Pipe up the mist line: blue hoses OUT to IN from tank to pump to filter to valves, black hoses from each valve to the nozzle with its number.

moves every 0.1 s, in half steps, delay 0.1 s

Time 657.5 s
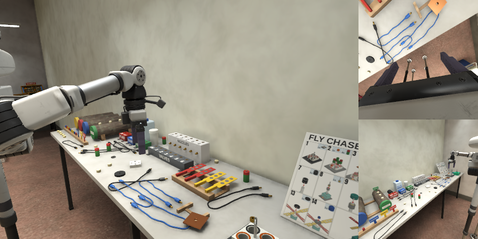C512 R464563434500600500535500406110e410524364

hold
R500494500
R500480500e500482500
R500464500e500464500
R500454500e500452500
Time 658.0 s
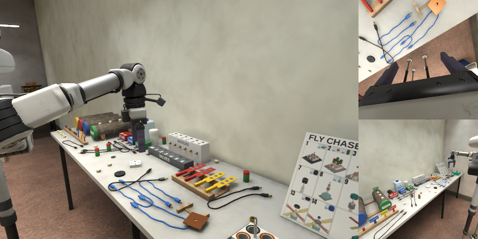C512 R464559434500600500535500406110e410521364

R500456500e500454500
R500464500e500462498
hold
hold
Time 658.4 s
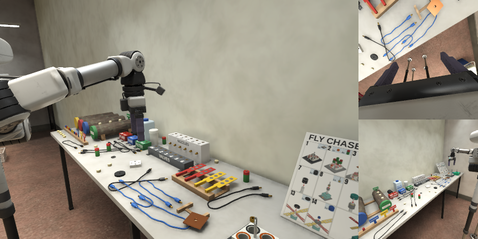C512 R464552434500600500535500406110e410513364

hold
hold
hold
hold
B499502497
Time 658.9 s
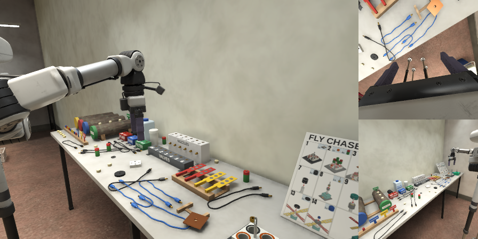C512 R464552434500600500535500406110e410513364

B498508487
B496517471
B494527456
B492534445
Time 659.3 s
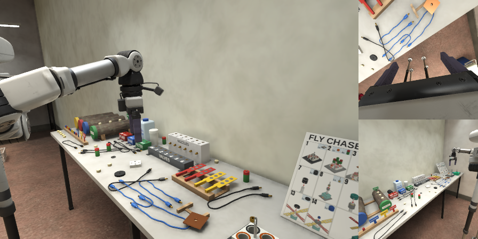C512 R462552428500600500528500404110e403513362

B491538440
B491537441
B492533447
B494526457
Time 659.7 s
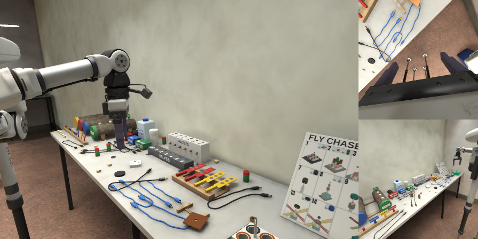C512 R454552415500600500512500401110e385513359

B496517472
B498507488
hold
hold
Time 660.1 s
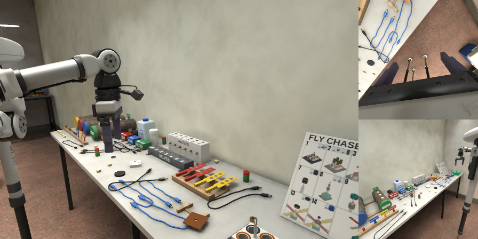C512 R451552411500600500507500400110e380513359

hold
hold
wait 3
R501504506502500500500
R500510520508502501500e500500500
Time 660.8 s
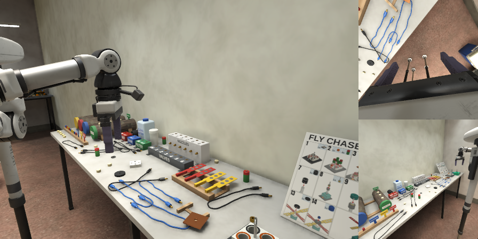C512 R451552411500600500507500400110e380513359

R499520540514504500500e498496500
R497526561522506501500e500494502
R493532579530510503500e500498500
R491536596539516506500e500500500
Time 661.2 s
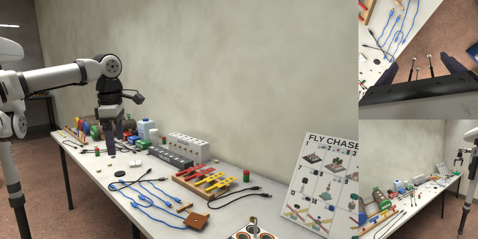C512 R451556420499599512504512401110e380513359

R486536608545522509500e498498500
R484530619550528514500e498492502
R482524623554536518500e498494502
R484516621555544522500e498496500
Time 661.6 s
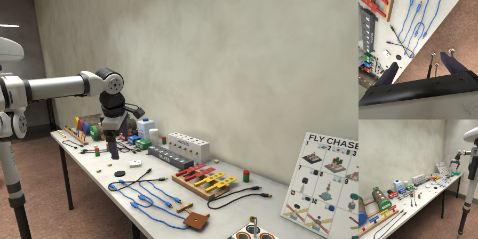C512 R448563442497591542486541410110e380511360

R489510612556550528500e498498500
R497504599554554532500e498496500
R506502584550558534500e498498500
R514500567547560537500e496496498
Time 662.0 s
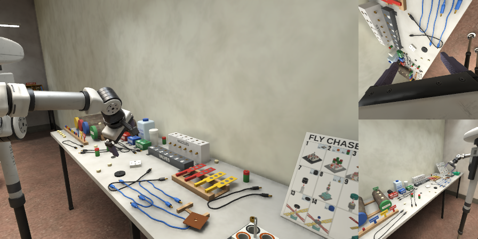C512 R446565464501569572448562441110e380510360

R520502548543560537500e496498500
R526508529534558536500e496498498
R528512515528554533500e496498498
R525514505524548529500e496496498
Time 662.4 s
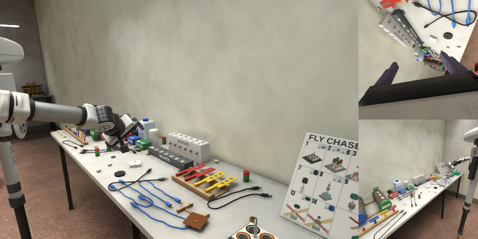C512 R451566473519550584418555486110e380510360

R520516498517540524500
R515514494512530517500
R511510495507520511500
hold
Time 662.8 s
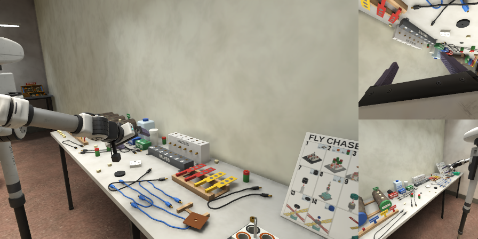C512 R455569472533544583410541514110e380510360

hold
hold
R500500502500502500500
R507496507502504502500
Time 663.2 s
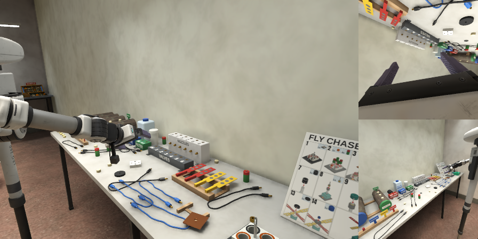C512 R455569472535544583410540517110e380509360

R516490518506510503500
R528482531513516507500
R535478540515524510500
R544478545518530514500
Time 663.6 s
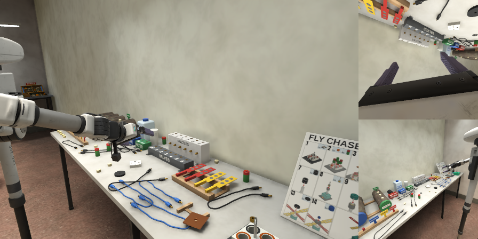C512 R460566478542540582411534529110e385509362

R548480551520536518500e558496530
R550484551521542522500e564502535
R546492549519548528500e569500542
R537504544518550530500
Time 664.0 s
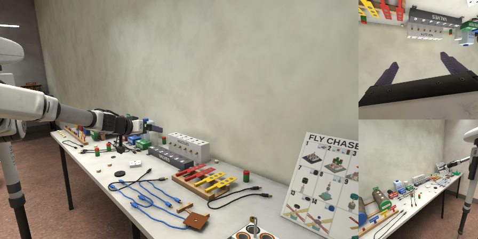C512 R470563488558537573419515557110e398508369

R527516539514552531500e573498556
R516528530508552531500e569496558
R503536522502552532500e568498565
R489540513496550533500e562500565
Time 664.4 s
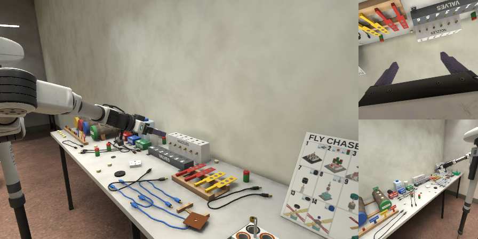C512 R473568494571548552443495582110e412508381

R476540505491546529500e554496566
R468538498487540526500e546494563
R463534494484534520500e539494558
R463528492486530518500e532496553
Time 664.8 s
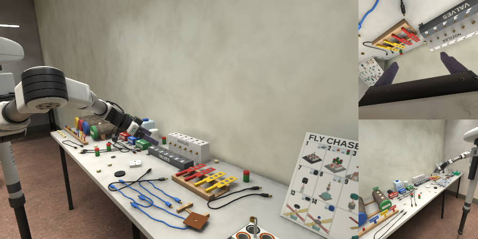C512 R467576494572564527470494595110e422508393

R467522490487524514500e525498543
R475514491489518509500e518498532
R483508494491510505500e512500521
R492502497e505500509
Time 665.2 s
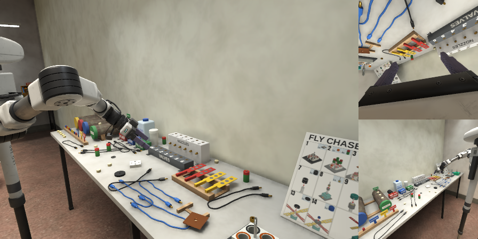C512 R462579493570570512483500599110e426508400

Re500498502
hold
hold
hold
R500520500500500500460e511532495
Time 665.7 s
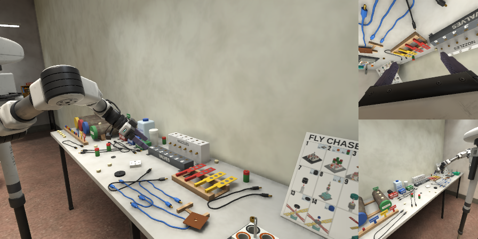C512 R461579492570571511484500599110e426507401

R500540500502500500460e521564492
R500568500502500502460
R502584500
R500592500
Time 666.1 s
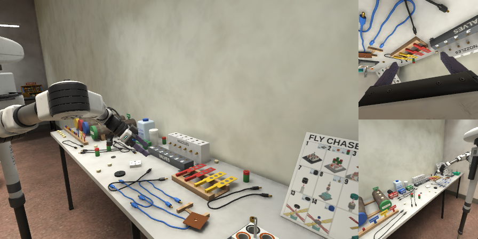C512 R462591492569571512484499599099e430520400

R500586500500500500460
R500570500500500500460
R500552500500500500464
R498528500
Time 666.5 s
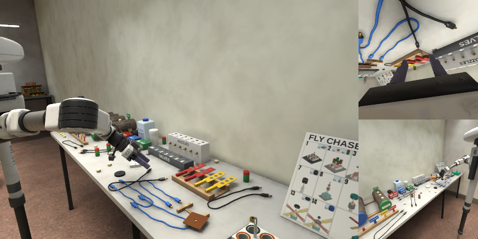C512 R462606493570571512484499599042e433530403

hold
hold
hold
hold
R521504504500500500494
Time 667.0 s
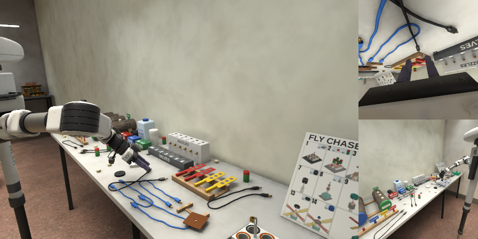C512 R461607492570571512484499599034e433531403

R541508507
R559518509500502500500
R564526511
R549540508500502500500
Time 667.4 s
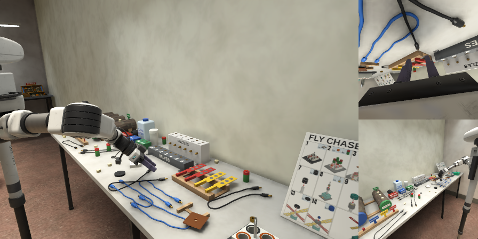C512 R472610494570571511485499599028e434533404

R525548505
R506548501
R502538500
R500528500
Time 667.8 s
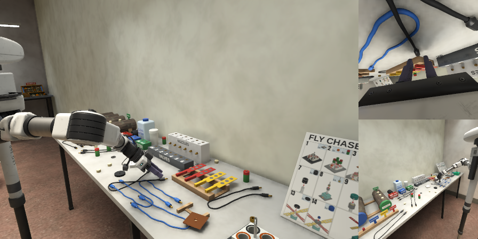C512 R475619495570571511485499599028e436539406

R500518500
hold
hold
hold
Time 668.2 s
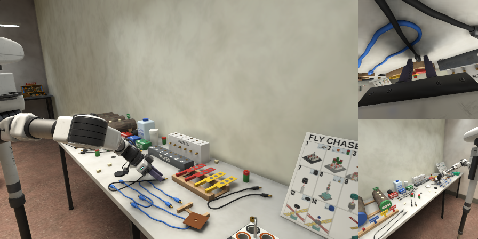C512 R475621495570571511485499599028e436541407

R500502500
R500504500
R500508500
R500508500
R500508500
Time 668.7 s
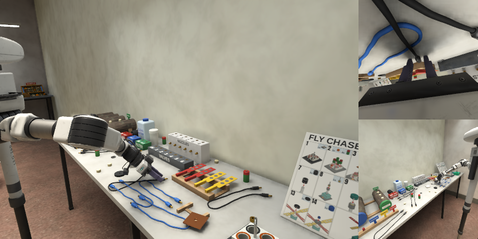C512 R475623495570571511485499599028e436542407

R500508500
R498508500
R500500500
hold
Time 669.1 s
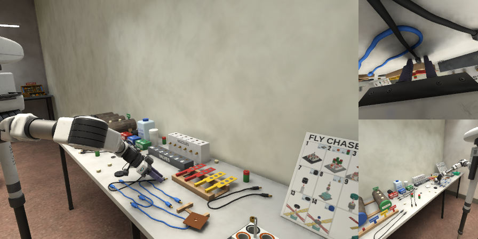C512 R475623495570571511485500599028e436542407

hold
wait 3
R500502500500500500472
R500504500
hold
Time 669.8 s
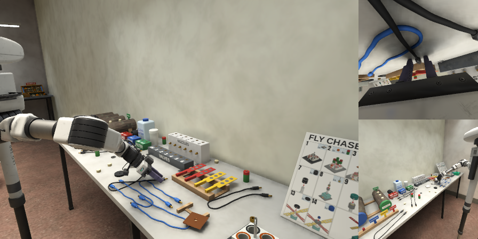C512 R475623495570571511485500599026e436542407

R500504502500500500500
hold
R500504502
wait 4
R498484502
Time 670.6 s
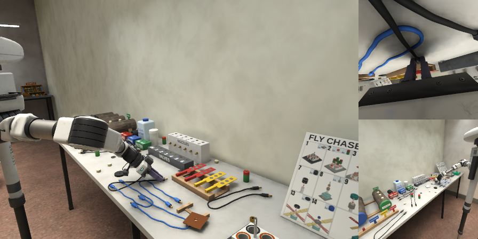C512 R475623494570571510486500599013e436542407

R496460502
R488428499498502502500
R475410497498504504500
R457404495497512510500
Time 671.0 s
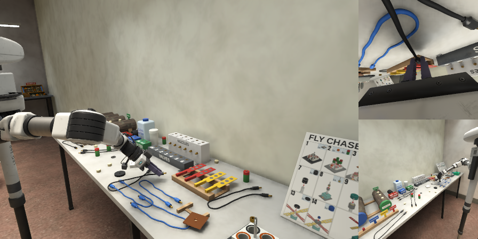C512 R473611495569572509487500599013e435534405

R441410495498520516500
R433428494499526522500
R431444494499528526500e500466518
R437458493501530528500
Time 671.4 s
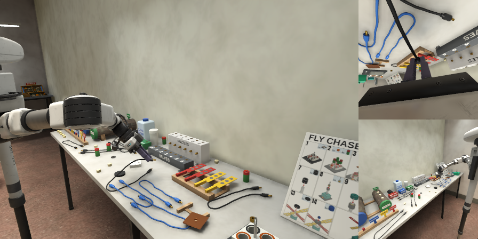C512 R460595493559581499502500600013e434525407

R439466495501532528500
R443470495503534528500
R445472496505532528500
R445472494507532525500
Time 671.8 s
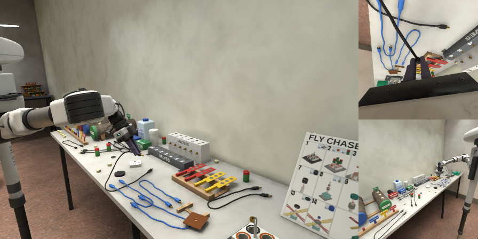C512 R448589492541590490524500597013e435524409

R445472494507532525500
R445472494509532525500e497498494
R445470494511532525500e497502488
R445470494513532523500e494502485
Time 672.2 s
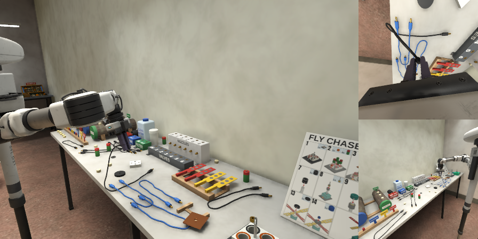C512 R437583491523597488545500589013e434524408

R445470494513532523500
R445472494513532523500
R445470494514532520500
R447468496516532520500
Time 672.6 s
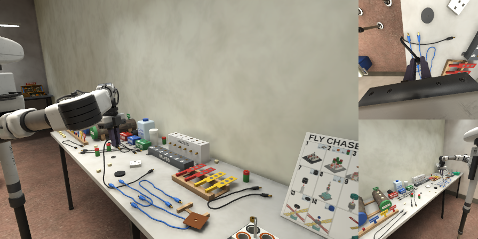C512 R426577490506600494564500577013e433526403

R449462496518532520500
R455456495520532518500
R459452495520532518500e477502460
R465448496520532516500
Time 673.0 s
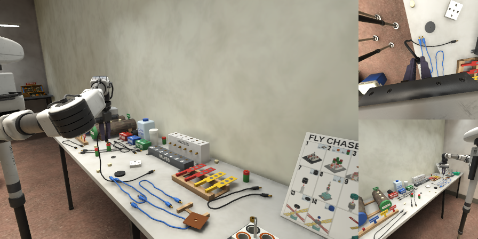C512 R416568489494600508580500561013e429528396

R471446497520532516500
R480442498522530514500
R486440500524530513500
R492438499525532511500e469502457
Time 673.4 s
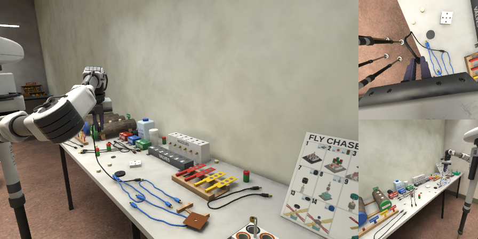C512 R412557488489596525591500542013e425529388

R496438500525532509500
R498436500525532507500
R500438500525530507500
R500438500525532505500
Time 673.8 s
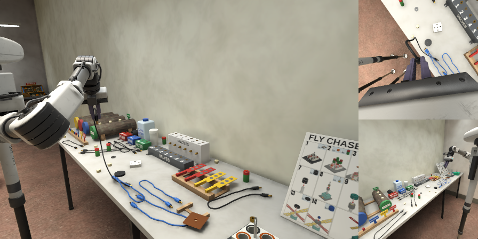C512 R411544488491590543598500520013e419529380

R500436500525532503500e468494465
R500436500525532503500e466488470
R500434500524532501500e466488468
R500432500524532499500e465478474
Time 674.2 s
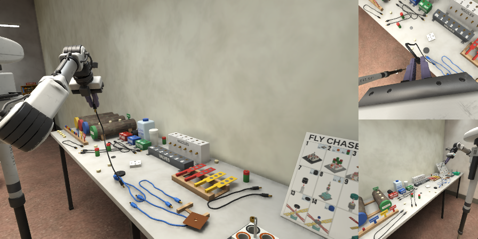C512 R411531488501581559600500498013e412527374

R500430500522534497500
R504426502518536498500
R514424502514538496500
R545434503510538497500e468436498
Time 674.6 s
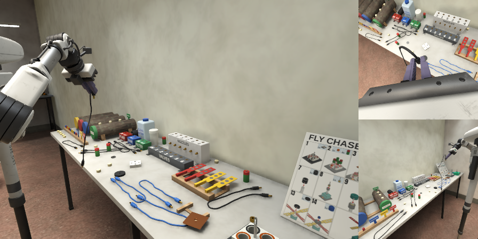C512 R412516488519573566596500473013e405518371

R577450503506536497500e476444505
R601478504504528500500e491464511
R605500506502520500500
R591512506500512500500
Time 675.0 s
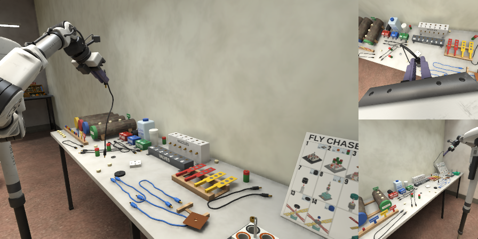C512 R430510489532571563589501454013e403510372

R567510504
R536506502
hold
hold
